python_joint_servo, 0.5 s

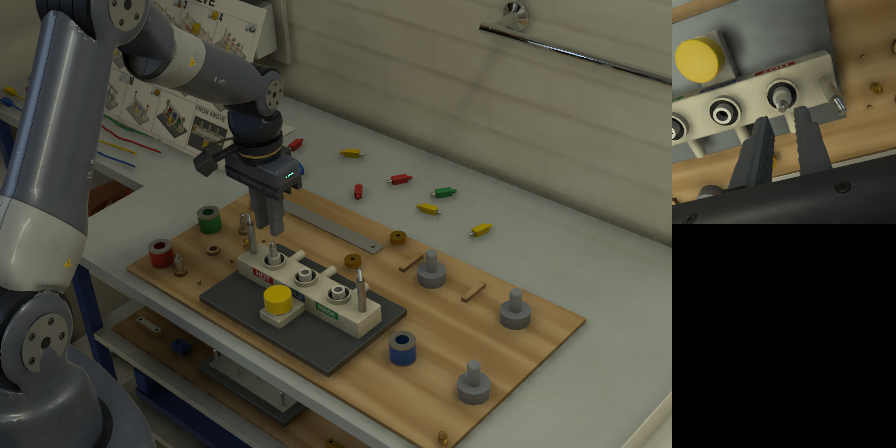R joints -20 43 85 0 51 11, 507 163 889, 1 1 -100, -14 99 1, 20. Torso joints 500. Base. Camera -160 -925 1768, 48 66 -57, 78 -62 -7
arm.servo_j([-0.346, 0.747, 1.486, 0.005, 0.896, 0.197])
arm.gripper.move(0.020)
torso.move(0.500)
base.move(0.000, 0.000, 0.000)

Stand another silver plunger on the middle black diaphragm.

arm.servo_j([-0.461, 0.830, 1.288, 0.003, 1.011, 0.314])
arm.gripper.move(0.032)
